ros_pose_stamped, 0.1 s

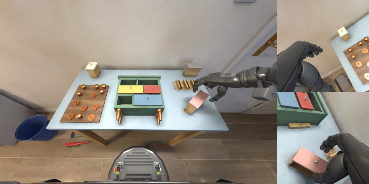R 381 -301 124, 1 0 -100, 75 66 1, 60, tips 15 9 125, 24 84 125, 7 84 125, -10 40 66, -21 39 59. L 327 418 368, 0 0 -100, -100 0 0, 96, tips 15 12 123, 21 -106 124, 4 -106 125, -13 -107 122, -28 -104 102. Base. Head 0 46. Camera 131 0 470, 60 0 -80, 0 -100 0
right_pose: {position: {x: 0.3807, y: -0.3006, z: 0.1244}, orientation: {x: 0.414, y: 0.910, z: 0.003, w: 0.002}}
right_gripper: {position: 0.0601}
right_thumb: {thumb_x: 0.0150, thumb_y: 0.0090, thumb_z: 0.1246}
right_index: {index_x: 0.0237, index_y: 0.0840, index_z: 0.1254}
right_middle: {middle_x: 0.0066, middle_y: 0.0844, middle_z: 0.1250}
right_ring: {ring_x: -0.0099, ring_y: 0.0398, ring_z: 0.0659}
right_little: {little_x: -0.0210, little_y: 0.0387, little_z: 0.0593}
left_pose: {position: {x: 0.3274, y: 0.4184, z: 0.3677}, orientation: {x: 0.707, y: -0.707, z: 0.001, w: 0.001}}
left_gripper: {position: 0.0960}
left_thumb: {thumb_x: 0.0151, thumb_y: 0.0120, thumb_z: 0.1231}
left_index: {index_x: 0.0211, index_y: -0.1056, index_z: 0.1242}
left_middle: {middle_x: 0.0040, middle_y: -0.1062, middle_z: 0.1253}
left_ring: {ring_x: -0.0126, ring_y: -0.1069, ring_z: 0.1215}
left_little: {little_x: -0.0281, little_y: -0.1044, little_z: 0.1022}
base: {forward: 0.0000, left: 0.0000, turn_left: 0.000}
head: {pan: 0.001, tilt: 0.800}

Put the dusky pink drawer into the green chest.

right_pose: {position: {x: 0.3800, y: -0.3005, z: 0.1170}, orientation: {x: 0.418, y: 0.909, z: 0.001, w: -0.002}}
right_thumb: {thumb_x: 0.0149, thumb_y: 0.0093, thumb_z: 0.1246}
right_index: {index_x: 0.0237, index_y: 0.0841, index_z: 0.1254}
right_ring: {ring_x: -0.0100, ring_y: 0.0399, ring_z: 0.0660}
right_little: {little_x: -0.0208, little_y: 0.0386, little_z: 0.0592}
left_pose: {position: {x: 0.3272, y: 0.4183, z: 0.3678}, orientation: {x: 0.707, y: -0.707, z: 0.001, w: 0.000}}
base: {forward: 0.0000, left: 0.0001, turn_left: 0.000}
